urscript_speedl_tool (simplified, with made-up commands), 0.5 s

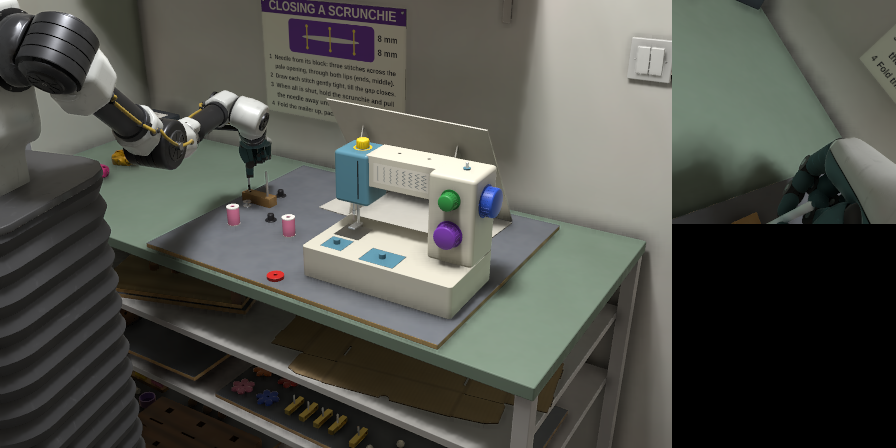R -228 692 1781, -1 100 7, -9 -7 99, 0, tips 17 36 106, 20 53 108, 6 44 68, -10 41 61, -21 40 55. Base. Camera 1570, -1 42 91, 100 2 0

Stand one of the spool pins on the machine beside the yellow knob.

speedl(in_tool([0.020, -0.015, -0.055, 0.00, 0.00, 0.00]), a=5)
rq_move(255)
set_thumb([0.000, 0.000, 0.000])
set_index([0.000, 0.000, 0.000])
set_middle([0.000, 0.000, 0.000])
set_ring([0.000, 0.000, 0.000])
set_little([0.000, 0.000, 0.000])
set_base([0.000, 0.000, 0.000])
